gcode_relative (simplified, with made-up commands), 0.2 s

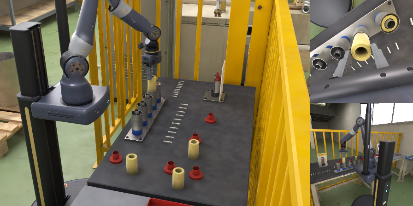R 360 232 196, 1 0 -100, 26 97 0, 42. Base. Camera 813 -1412 908, -23 86 -45, 97 26 0

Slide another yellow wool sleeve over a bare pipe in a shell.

G91 G1 X0.4 Y-0.1 Z-25.0 A0.0 B0.0 C0.0 S32.7
